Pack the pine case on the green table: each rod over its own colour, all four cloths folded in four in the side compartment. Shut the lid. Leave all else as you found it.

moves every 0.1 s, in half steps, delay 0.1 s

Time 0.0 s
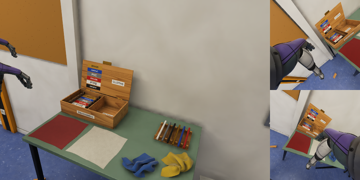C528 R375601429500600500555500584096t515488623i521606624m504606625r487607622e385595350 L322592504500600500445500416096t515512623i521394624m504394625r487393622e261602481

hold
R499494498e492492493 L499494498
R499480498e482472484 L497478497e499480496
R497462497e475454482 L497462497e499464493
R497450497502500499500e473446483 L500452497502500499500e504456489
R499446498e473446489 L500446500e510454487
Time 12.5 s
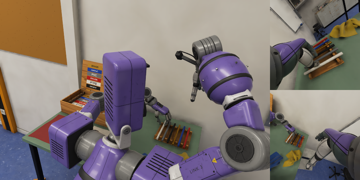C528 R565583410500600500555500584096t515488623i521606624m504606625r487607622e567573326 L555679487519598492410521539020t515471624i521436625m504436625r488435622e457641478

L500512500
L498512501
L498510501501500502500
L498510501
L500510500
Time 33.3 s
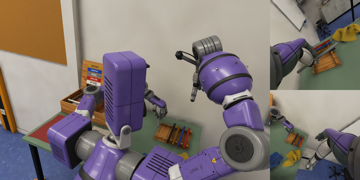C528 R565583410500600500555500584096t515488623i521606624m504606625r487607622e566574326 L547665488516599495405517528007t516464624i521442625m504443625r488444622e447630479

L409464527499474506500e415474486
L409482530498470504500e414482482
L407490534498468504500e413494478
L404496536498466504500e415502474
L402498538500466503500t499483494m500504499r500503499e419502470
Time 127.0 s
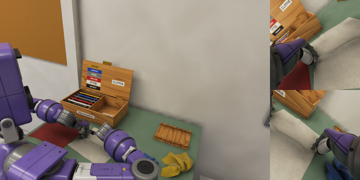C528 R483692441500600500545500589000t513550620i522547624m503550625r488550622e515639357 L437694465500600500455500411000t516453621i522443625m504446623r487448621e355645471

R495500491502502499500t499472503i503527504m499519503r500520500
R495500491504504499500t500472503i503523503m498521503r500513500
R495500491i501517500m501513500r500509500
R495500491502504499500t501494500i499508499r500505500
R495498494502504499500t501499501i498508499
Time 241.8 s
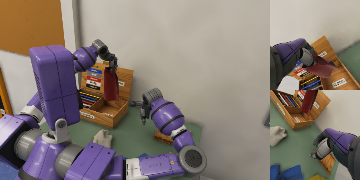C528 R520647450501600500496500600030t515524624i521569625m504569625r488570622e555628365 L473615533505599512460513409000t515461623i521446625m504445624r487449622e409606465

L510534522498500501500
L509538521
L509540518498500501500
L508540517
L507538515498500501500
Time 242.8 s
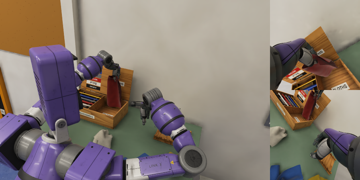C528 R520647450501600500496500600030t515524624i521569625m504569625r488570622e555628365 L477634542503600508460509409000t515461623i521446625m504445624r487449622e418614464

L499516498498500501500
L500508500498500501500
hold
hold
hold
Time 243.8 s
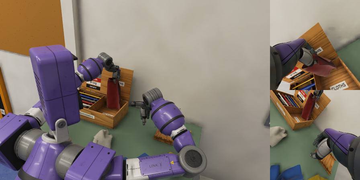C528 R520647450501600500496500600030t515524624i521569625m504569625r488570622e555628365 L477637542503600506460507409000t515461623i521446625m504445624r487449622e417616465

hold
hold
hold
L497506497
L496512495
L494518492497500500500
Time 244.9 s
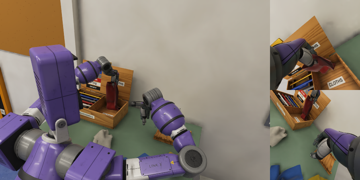C528 R520647450500600500496500600030t515524624i521569625m504569625r488570622e555628365 L474643537502600505460505409000t515461623i521446625m504445624r487449622e407620469

L491518479
L491518479498500501500
L491520479
L491520479
L492520481498500501500
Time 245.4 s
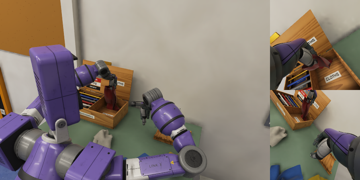C528 R520647450500600500496500600030t515524624i521569625m504569625r488570622e555628365 L472648532502600504460504409000t515461623i521446625m504445624r487449622e399624472

L491520482
L492520481497500500500
L492520481
L492520481498500501500
L491520482497500503500
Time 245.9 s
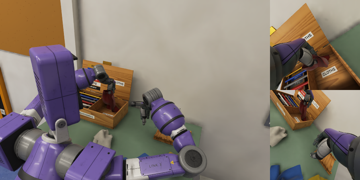C528 R520647450500600500496500600030t515524624i521569625m504569625r488570622e555628365 L469654526501600503460503408000t515461623i521446625m504445624r487449622e393628473

L492520481e483504501
L492520481
L492518481
L489520480
L491520482497502500500
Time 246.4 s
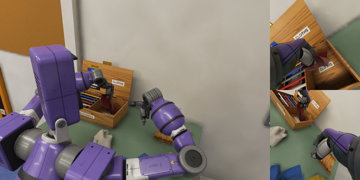C528 R520647450500600500496500600030t515524624i521569625m504569625r488570622e555628365 L467659521501600502460502408000t515461623i521446625m504445624r487449622e388630473

L492520481
L492520481498500501500
L492520481
L493516485
L494512489498500501500
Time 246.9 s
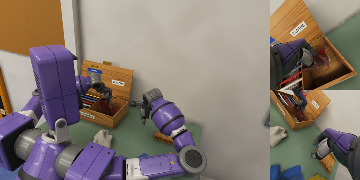C528 R520647450500600500496500600030t515524624i521569625m504569625r488570622e555628365 L465665516500600501460501409000t515461623i521446625m504445624r487449622e384633473

L498506494
hold
hold
hold
hold
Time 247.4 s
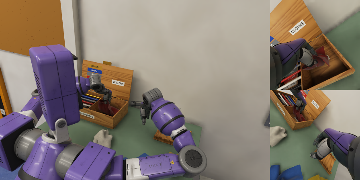C528 R520647450501600500496500600030t515524624i521569625m504569625r488570622e555628365 L464666515500600500460500409000t515461623i521446625m504445624r487449622e383634473

hold
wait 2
L496500495
L494500489
L492500483
L491498479
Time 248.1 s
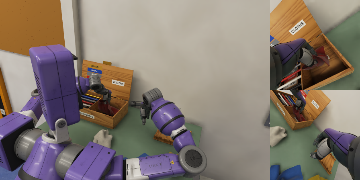C528 R520647450501600500496500600030t515524624i521569625m504569625r488570622e555628365 L464666514500600500460500409000t515461623i521446625m504445624r487449622e382634473

L489498480
L488500479
L490500478e486494498
L490500478
L493498482
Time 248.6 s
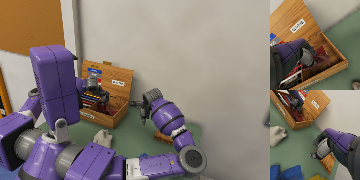C528 R520647450500600500496500600030t515524624i521569625m504569625r488570622e555628365 L461666508500600500460500409000t515461623i521446625m504445624r487449622e378634472

L494498489
L496500495
L499500498
hold
hold
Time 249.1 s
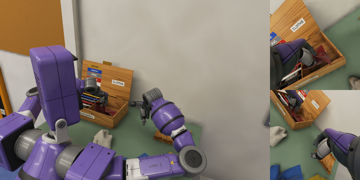C528 R520647450501600500496500600030t515524624i521569625m504569625r488570622e555628365 L460665506500600500460500409000t515461623i521446625m504445624r487449622e376634472

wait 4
L501504504502498499500
L502506509
L504510515500498500500
L505514519500496500500
L506516521500496500500
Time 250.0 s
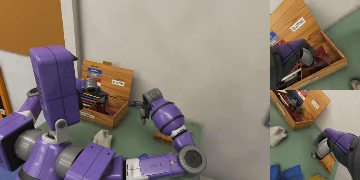C528 R520647450501600500496500600030t515524624i521569625m504569625r488570622e555628365 L460667508500600500461500408000t515461623i521446625m504445624r487449622e377635472

L506516521500496500500
L506516521500496500500
L506516521502496499500
L506516521502496499500
L506516521
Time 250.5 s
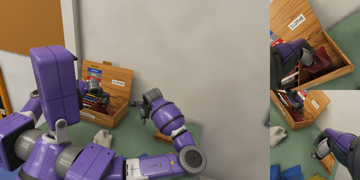C528 R520647450501600500496500600030t515524624i521569625m504569625r488570622e555628365 L462671513501600500465501406000t515461623i521446625m504445624r487449622e380637473

L505516522500496500500
L505516519
L505516519500496500500
L506516521
L506516521500496500500
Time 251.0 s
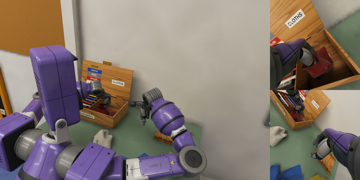C528 R520647450501600500496500600030t515524624i521569625m504569625r488570622e555628365 L464676519500600500468500405000t515461623i521446625m504445624r487449622e383639473

L505516519
L505518519502498499500e511498501
L505518519502498499500e514500502
L506516521502496499500
L505518519
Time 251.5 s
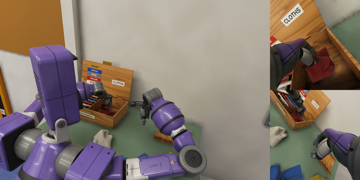C528 R520647450501600500496500600030t515524624i521569625m504569625r488570622e555628365 L465680524501600500470501405000t515461623i521446625m504445624r487449622e386640473

L505518519500498500500
L505518519500498500500
L507518518500498500500
L505516516500498500500
L504514515
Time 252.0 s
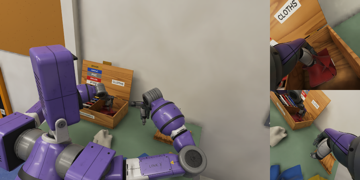C528 R520647450501600500496500600030t515524624i521569625m504569625r488570622e555628365 L467685529501600500472500404000t515461623i521446625m504445624r487449622e390642473

L503512510
L502506506502498499500
hold
hold
hold
L499490498498502501500
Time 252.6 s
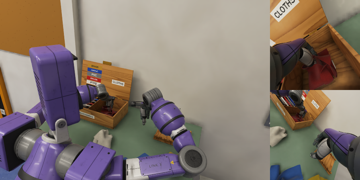C528 R520647450501600500496500600030t515524624i521569625m504569625r488570622e555628365 L467687531501600501473501404000t515461623i521446625m504445624r487449622e392643473

L499480496
L498468494500502500500
L497462490501504502500
L497456490500506503500
L497456490498506501500
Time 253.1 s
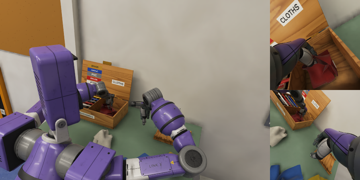C528 R520647450500600500496500600030t515524624i521569625m504569625r488570622e555628365 L467681530500600500471501404000t515461623i521446625m504445624r487449622e391641473

L497458490
L497456490500504500500e493474501
L497456490498506501500e494472499
L498456491
L499454493500504500500
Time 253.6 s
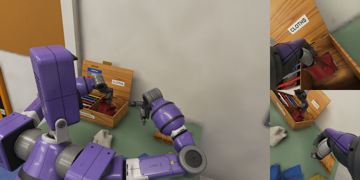C528 R520647450500600500496500600030t515524624i521569625m504569625r488570622e555628365 L466669527499600500467500406000t515461623i521446625m504445624r487449622e390635473

L498454491
L498454491500502500500
L499452493500502500500
L501452492498504501500
L500450490
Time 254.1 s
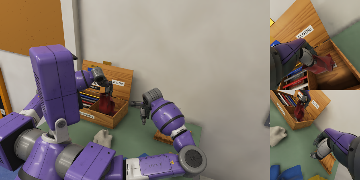C528 R520647450501600500496500600030t515524624i521569625m504569625r488570622e555628365 L466657525500600500464500407000t515461623i521446625m504445624r487449622e390629473

L500452490500502500500
L499452493500502500500e503472495
L499452493500502500500e506470495
L499450493500502500500e505470493
L498452491500504500500
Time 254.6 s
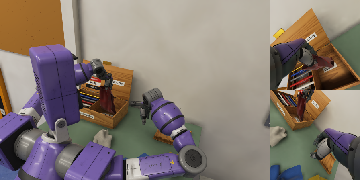C528 R520647450501600500496500600030t515524624i521569625m504569625r488570622e555628365 L465643523499600500462499407000t515461623i521446625m504445624r487449622e392622472

L498454491
L497462487502502499500
L496472483
L494492479503502500500
L494508479504502499500
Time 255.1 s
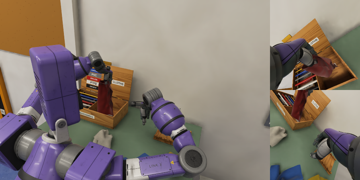C528 R520647450500600500496500600030t515524624i521569625m504569625r488570622e555628365 L465633519500600500460500408000t515461623i521446625m504445624r487449622e392617471

L495512484
L496508488502500499500
L498506494
L499502498
hold
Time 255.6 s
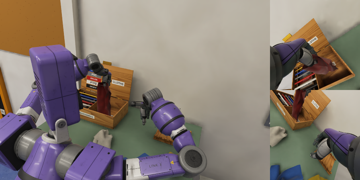C528 R520647450500600500496500600030t515524624i521569625m504569625r488570622e555628365 L463634516501600503459503409000t515461623i521446625m504445624r487449622e387618471

hold
hold
hold
hold
hold
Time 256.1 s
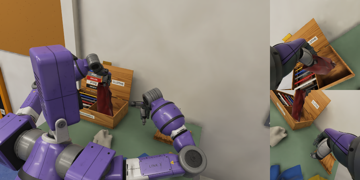C528 R520647450501600500496500600030t515524624i521569625m504569625r488570622e555628365 L463634516501600503459503409000t515461623i521446625m504445624r487449622e388618471

hold
hold
hold
hold
hold
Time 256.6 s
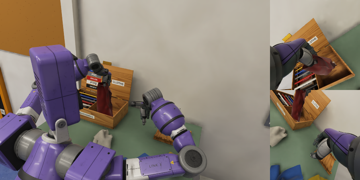C528 R520647450501600500496500600030t515524624i521569625m504569625r488570622e555628365 L463634516501600503459503409000t515461623i521446625m504445624r487449622e388618471

hold
hold
hold
hold
hold
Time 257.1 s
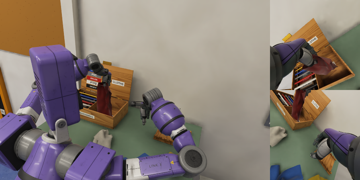C528 R520647450501600500496500600030t515524624i521569625m504569625r488570622e555628365 L464634516501600503459503409000t515461623i521446625m504445624r487449622e388618471

hold
hold
hold
hold
hold
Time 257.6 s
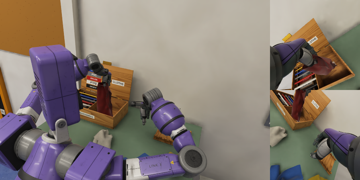C528 R520647450501600500496500600030t515524624i521569625m504569625r488570622e555628365 L463634516501600503459503409000t515461623i521446625m504445624r487449622e388618471

hold
hold
L500506500502500499500
L500514500
L500522500502498499500
L501524504503498497500
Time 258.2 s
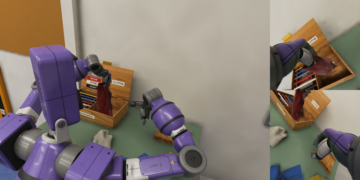C528 R520647450501600500496500600030t515524624i521569625m504569625r488570622e555628365 L464636516501600503459504409000t515461623i521446625m504445624r487449622e387619471

L503524510
L505522516503500497500
L509520518504500499500
L508518519504500499500
L509518518503500497500
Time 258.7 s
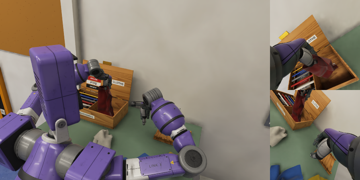C528 R520647450501600500496500600030t515524624i521569625m504569625r488570622e555628365 L465642519503600506460507409000t515461623i521446625m504445624r487449622e386623472

L508518519503500497500
L508518519504500499500
L508518519504500499500e501502502
L509518518504500499500
L508518519503500497500
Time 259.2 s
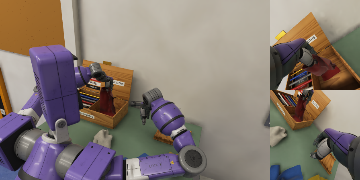C528 R520647450501600500496500600030t515524624i521569625m504569625r488570622e555628365 L467647524504599510460510409000t515461623i521446625m504445624r487449622e388626472

L508520519503500497500
L509520518506500498500
L509520518506500498500
L507518518
L507520518503500497500
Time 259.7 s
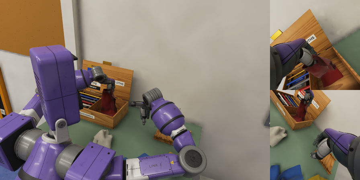C528 R520647450501600500496500600030t515524624i521569625m504569625r488570622e555628365 L470652529506599513460515409000t515461623i521446625m504445624r487449622e389628473

L508520519506500498500
L508520519506500498500
L509518518
L509518518503500497500
L507520518506500498500
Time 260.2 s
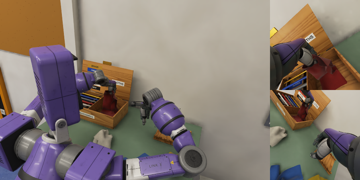C528 R520647450501600500496500600030t515524624i521569625m504569625r488570622e555628365 L472657534507598517461518410000t515461623i521446625m504445624r487449622e392632473

L507520518506500498500
L508520519
L508520519504500499500
L508518517506500498500
L506516513
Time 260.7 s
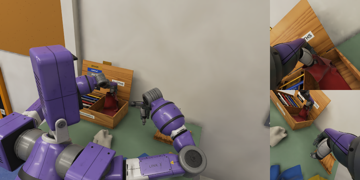C528 R520647450501600500496500600030t515524624i521569625m504569625r488570622e555628365 L474662540509597521461522411000t515461623i521446625m504445624r487449622e394635473

L504512512
L502506506502500499500
hold
hold
hold
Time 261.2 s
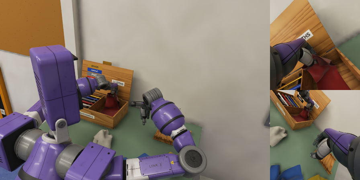C528 R520647450501600500496500600030t515524624i521569625m504569625r488570622e555628365 L475665542510597522461525411000t515461623i521446625m504445624r487449622e395637473

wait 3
L500502500
L499508498500498500500
L496512498502496499500
L496512498
L496510498502498499500
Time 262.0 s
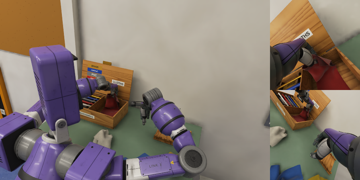C528 R520647450500600500496500600030t515524624i521569625m504569625r488570622e555628365 L475666542510597523462525411000t515461623i521446625m504445624r487449622e394637473

L496510498502498499500
L496510498503498500500
L496510495503498500500
L496510495
L495510494502498499500e490500500
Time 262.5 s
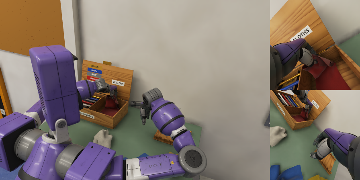C528 R520647450500600500496500600030t515524624i521569625m504569625r488570622e555628365 L474669541510596525464527411000t515461623i521446625m504445624r487449622e393639473

L493510495502496499500
L495508494
L495510494
L497508493
L495506491502498499500
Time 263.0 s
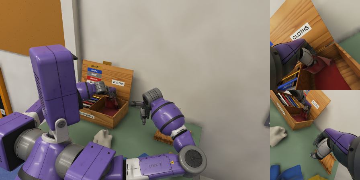C528 R520647450501600500496500600030t515524624i521569625m504569625r488570622e555628365 L472671540510596527466528410000t515461623i521446625m504445624r487449622e390640473

L494506492
L494508492
L497508493500498500500
L497506493
L494506492503498500500
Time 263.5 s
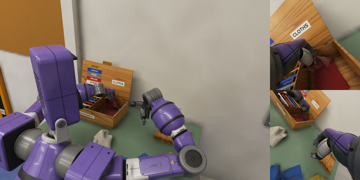C528 R520647450500600500496500600030t515524624i521569625m504569625r488570622e555628365 L471673537510596527468529410000t515461623i521446625m504445624r487449622e388642473

L494508492
L495508491
L497506493
L497506493502498499500
L494508492
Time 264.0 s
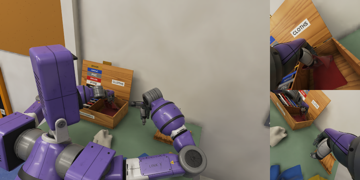C528 R520647450500600500496500600030t515524624i521569625m504569625r488570622e555628365 L470675535510595529468531410000t515461623i521446625m504445624r487449622e386643473

L494508492
L495508494
L497508493
L495508491502500499500
L495508491
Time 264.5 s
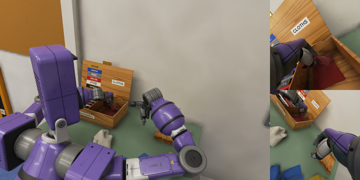C528 R520647450500600500496500600030t515524624i521569625m504569625r488570622e555628365 L468677533510595530469531410000t515461623i521446625m504445624r487449622e384644473

L497508493
L497508493501498502500
L497508493
L497508493
L497508493
